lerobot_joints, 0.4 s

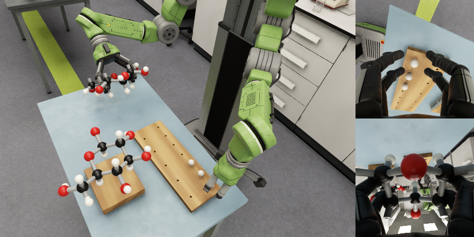R joints 14 9 2 99 119 -145 -106, 466 -86 126, 2 83 -56, -99 7 8, 92, tips 16 -58 146, 18 50 145, -18 51 145, -18 -51 145. L joints 34 -21 73 48 140 129 -65, 423 397 62, 3 -11 -99, 97 26 0, 38, tips 19 27 147, 18 -27 147, -18 -27 147, -18 27 146. Torso joints 734. Base. Camera 781 573 716, -47 -50 -73, -78 62 8
{"right_j1.pos": 14.4, "right_j2.pos": 9.0, "right_j3.pos": 1.6, "right_j4.pos": 99.4, "right_j5.pos": 118.7, "right_j6.pos": -145.4, "right_j7.pos": -106.5, "right_grip.pos": 73, "right_thumb_x.pos": 16.5, "right_thumb_y.pos": -57.8, "right_thumb_z.pos": 145.6, "right_index_x.pos": 18.4, "right_index_y.pos": 50.2, "right_index_z.pos": 145.3, "right_middle_x.pos": -18.4, "right_middle_y.pos": 51.0, "right_middle_z.pos": 145.2, "right_ring_x.pos": -18.4, "right_ring_y.pos": -51.0, "right_ring_z.pos": 145.3, "left_j1.pos": 34.3, "left_j2.pos": -20.5, "left_j3.pos": 73.5, "left_j4.pos": 48.0, "left_j5.pos": 139.9, "left_j6.pos": 129.4, "left_j7.pos": -64.7, "left_grip.pos": 31, "left_thumb_x.pos": 19.0, "left_thumb_y.pos": 27.2, "left_thumb_z.pos": 146.8, "left_index_x.pos": 18.4, "left_index_y.pos": -27.3, "left_index_z.pos": 146.7, "left_middle_x.pos": -18.4, "left_middle_y.pos": -27.4, "left_middle_z.pos": 146.9, "left_ring_x.pos": -18.4, "left_ring_y.pos": 27.3, "left_ring_z.pos": 146.4, "t1.pos": 734.1, "forward.pos": 0.0, "left.pos": 0.0, "turn_left.pos": 0.0}

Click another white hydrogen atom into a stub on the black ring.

{"right_j1.pos": 14.4, "right_j2.pos": 9.0, "right_j3.pos": 1.7, "right_j4.pos": 99.5, "right_j5.pos": 118.8, "right_j6.pos": -145.6, "right_j7.pos": -106.2, "right_grip.pos": 61, "right_thumb_x.pos": 18.2, "right_thumb_y.pos": -22.3, "right_thumb_z.pos": 144.5, "right_index_x.pos": 18.4, "right_index_y.pos": 2.7, "right_index_z.pos": 137.8, "right_middle_x.pos": -18.4, "right_middle_y.pos": 2.3, "right_middle_z.pos": 137.3, "right_ring_x.pos": -17.4, "right_ring_y.pos": -2.3, "right_ring_z.pos": 137.9, "left_j1.pos": 33.9, "left_j2.pos": -20.7, "left_j3.pos": 73.1, "left_j4.pos": 48.4, "left_j5.pos": 139.8, "left_j6.pos": 128.7, "left_j7.pos": -63.9, "left_grip.pos": 28, "left_thumb_x.pos": 18.0, "left_thumb_y.pos": 24.2, "left_thumb_z.pos": 146.8, "left_index_x.pos": 18.4, "left_index_y.pos": -24.3, "left_index_z.pos": 146.7, "left_middle_x.pos": -18.4, "left_middle_y.pos": -24.4, "left_middle_z.pos": 146.9, "left_ring_x.pos": -18.4, "left_ring_y.pos": 25.3, "left_ring_z.pos": 146.4, "t1.pos": 733.7, "forward.pos": 0.0, "left.pos": 0.0, "turn_left.pos": 0.0}
